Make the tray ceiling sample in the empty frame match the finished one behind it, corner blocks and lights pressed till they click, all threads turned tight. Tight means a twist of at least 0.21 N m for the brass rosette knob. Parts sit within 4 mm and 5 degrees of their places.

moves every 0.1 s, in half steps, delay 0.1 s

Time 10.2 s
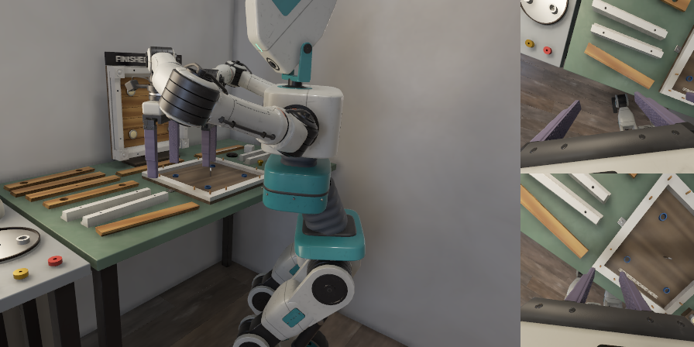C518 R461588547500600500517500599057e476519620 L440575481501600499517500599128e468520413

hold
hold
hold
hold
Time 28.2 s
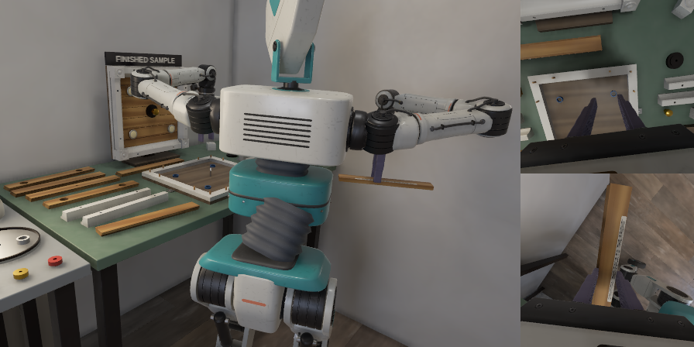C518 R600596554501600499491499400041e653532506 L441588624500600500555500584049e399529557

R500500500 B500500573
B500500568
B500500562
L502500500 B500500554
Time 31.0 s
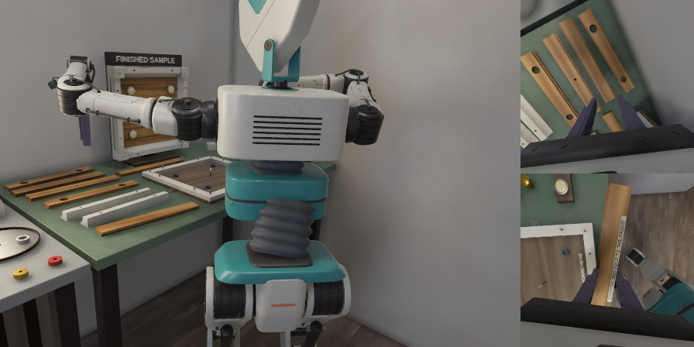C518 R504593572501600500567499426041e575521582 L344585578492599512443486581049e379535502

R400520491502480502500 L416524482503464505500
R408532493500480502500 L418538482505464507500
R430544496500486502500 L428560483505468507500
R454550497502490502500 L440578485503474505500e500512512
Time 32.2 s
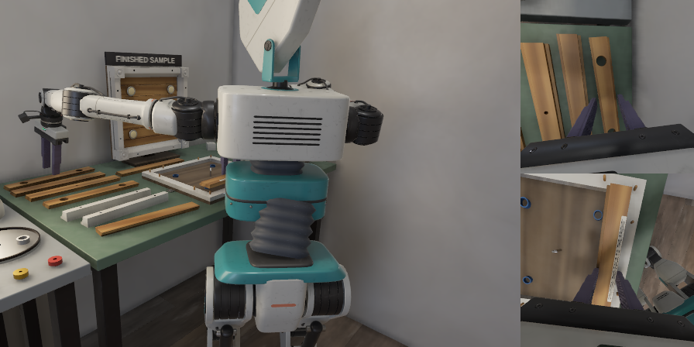C518 R479606570500600500579500439041e553530580 L318610571483598511419479554049e379539507

hold
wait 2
R500500502498500502500 L501506508502502500500
R499504504495502503500 L502512514
R499514504 L501518510500502500500
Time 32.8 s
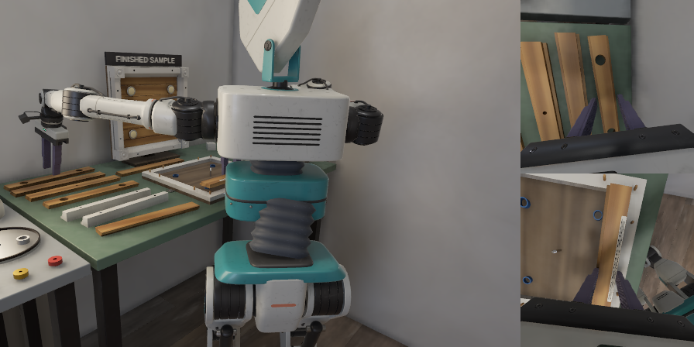C518 R479607570499600499579500438041e554530581 L319612573483598512419479555049e379540508

R500522502 L500522502
R502516502 L500524500
R503506505 L500522500
R503504505502500498500 L500514500
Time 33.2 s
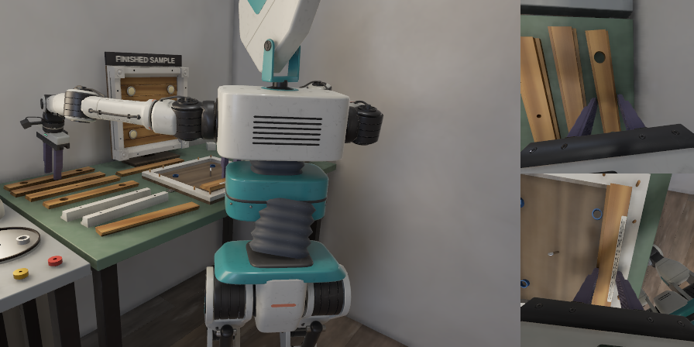C518 R479610571499600498578500438041e554532581 L319617573483598512419479555049e379541509

R502508500503500496500 L500508500
R502514500 L500504500
R502516500
R502510498
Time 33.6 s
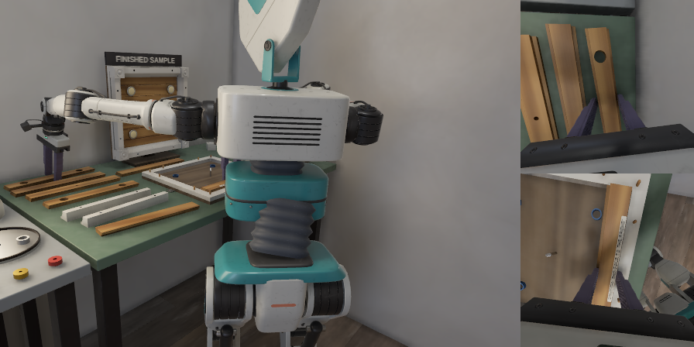C518 R480613571500600499578499438041e553533581 L319618573483598512419479555049e379541509

R505502497
hold
hold
hold
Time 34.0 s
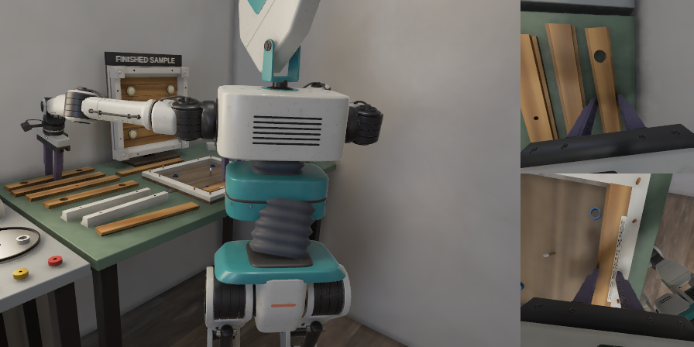C518 R480613570500600500578500438041e553533581 L319618573483598512419479555049e379541509

hold
hold
R502500498500500500510 L500500500500500500483
R502500498500500500507
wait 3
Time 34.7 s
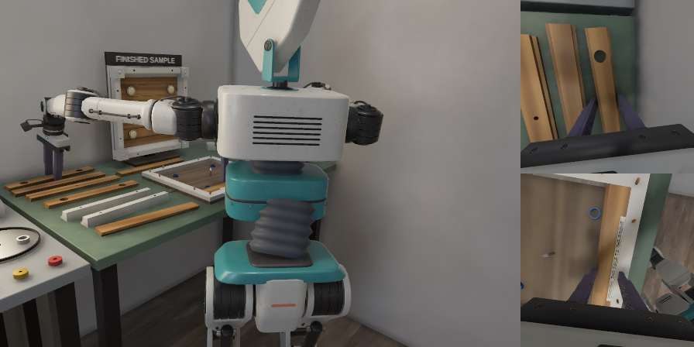C518 R480613570500600500578500438049e554533581 L319618573483598512419479555041e380541509

hold
R498494500 L500494500
R498482500 L500480500
R505464507500500500512 L504460499
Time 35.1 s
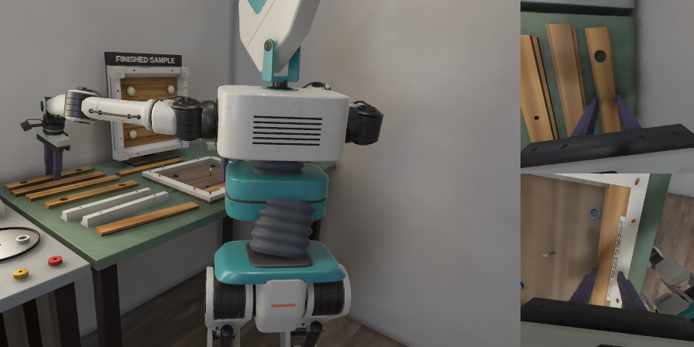C518 R480610570500600500579500438048e554532581 L319615573483598512419479555041e379541509

R516446514500498500500 L511438496
R534444529500496500500 L530434490
R553456550500494500500 L561446483
R565472564500494500500 L586462478
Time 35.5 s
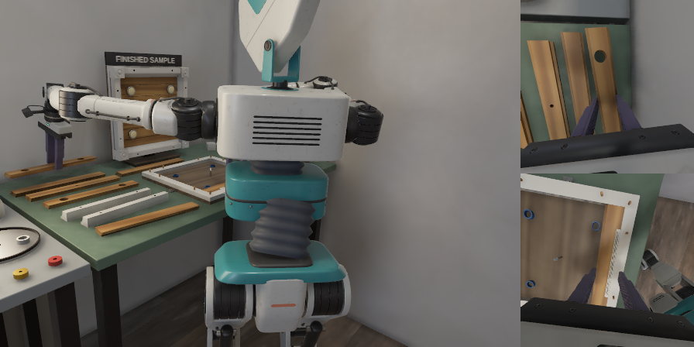C518 R487601577500600500580500440060e562527582 L326603571482598512419478555041e378539499

R573482569500492498500 L600476480500502498500
R575490570500492498500e570492502 L605488485
R575494570500492498500 L607494489498502498500
R575496570500492500500 L610496496
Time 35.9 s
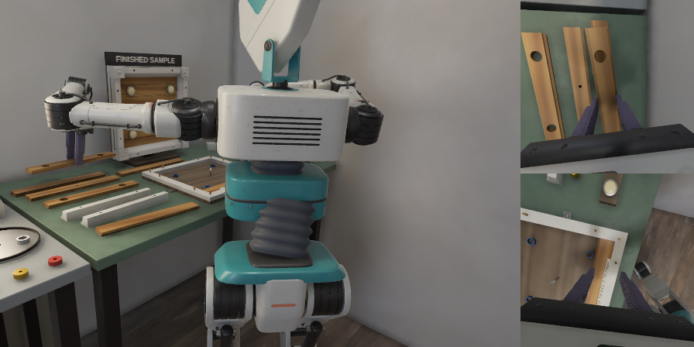C518 R503598592500600500584500445060e578526583 L348599568482597513420477556041e378543487

R574500572500492500500 L609500500
R574500572500492498500 L608502506499502496500
R574500572500492498500 L610502510
R574500572502492498500 L609502514498502498500
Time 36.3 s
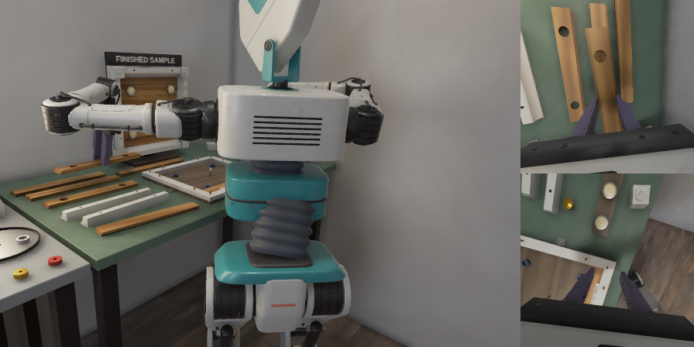C518 R519597608500600499587500451060e590529582 L371599569483598513420478557041e378544486

R576500572502492500500 L609502516
R574502572500492500500 L608502520500502498500
R574504572500494498500e514504498 L606502522e501476551
R574508572502494498500 L606500524500502498500e503470559
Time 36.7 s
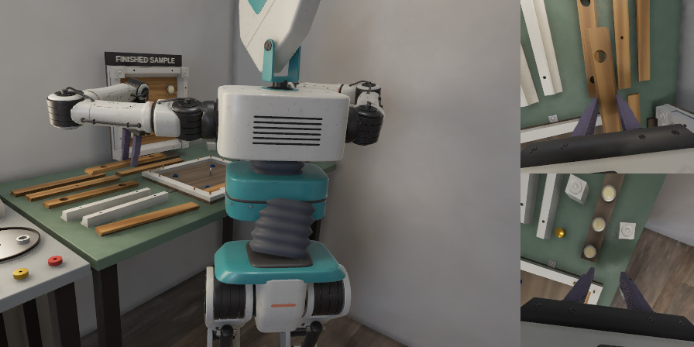C518 R536598624500600499590499456060e597531581 L395599573482598513421478557041e378540495

R572512571502492500500 L604498523e508468568
R569522565502492500500 L606500522498502498500e512468572
R557528553502494498500 L604500523498504498500
R537530536502496498500 L604500521
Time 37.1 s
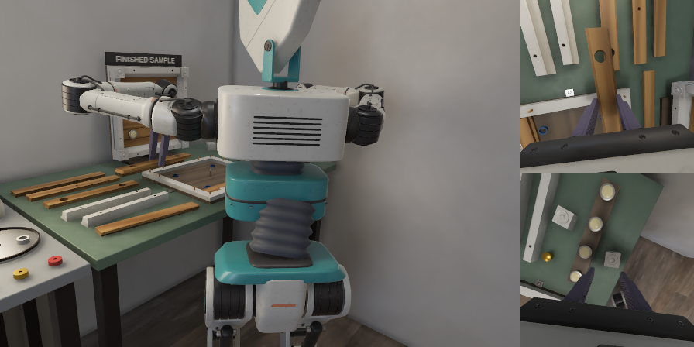C518 R551602637500600500592500461060e600534580 L417599578483598512422479559041e381533511

R517524519 L606500522
R505514507 L606500520
R502506502500500500500 L605500515500502498500e550468584
L605502513
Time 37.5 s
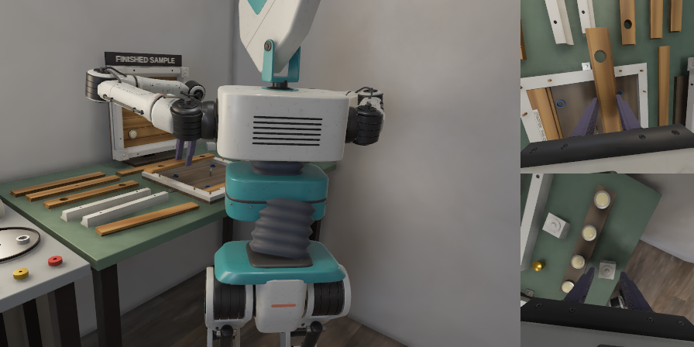C518 R553606640500600500592500462060e599536581 L441599582483598512422479559041e390526531

L605502511
L606506505500502498500
L605510501
L595520498
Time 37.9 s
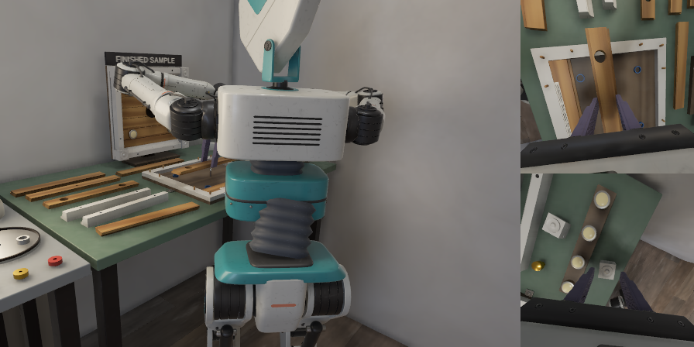C518 R553606640500600500592500462060e599536581 L464601583483598513423479560041e405523548

L575532497502502500500
L547534497
L520526499500502498500e516506513
L504516499
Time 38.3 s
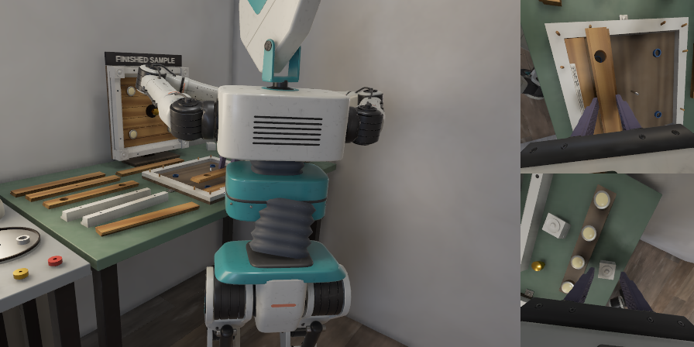C518 R553606640500600500592500461060e599536581 L475607583483598513424479561041e415525556

hold
hold
hold
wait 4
L500512502498500502500
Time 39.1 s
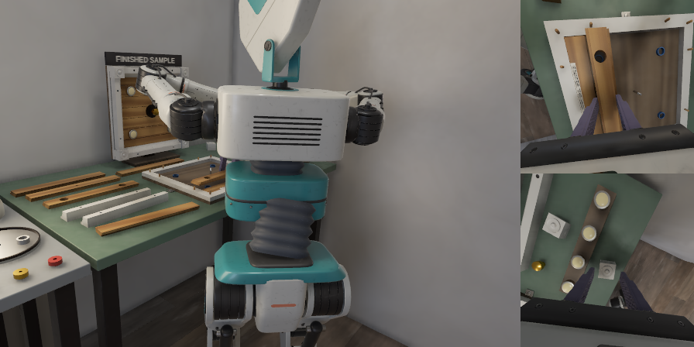C518 R553606640500600500592500461060e599536581 L475608582484598513424479561041e415525556

L500520502495500503500
L502516502497500504500
L503506505
L504500503502500498500
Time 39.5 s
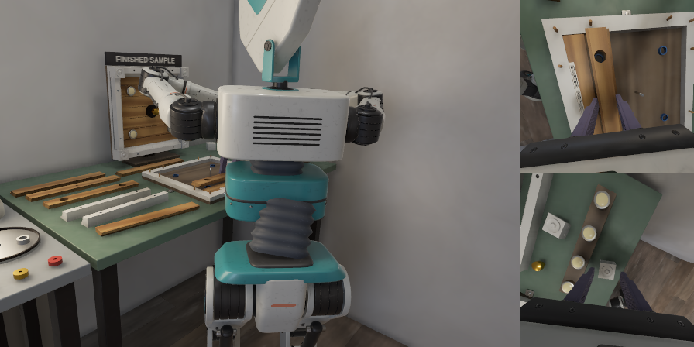C518 R553606640500600500592500461060e599536581 L475611583482598511424479561041e417527558

L502500500503500494500
L500502500496500487500
L500506500488500482500
L498508502485500480500
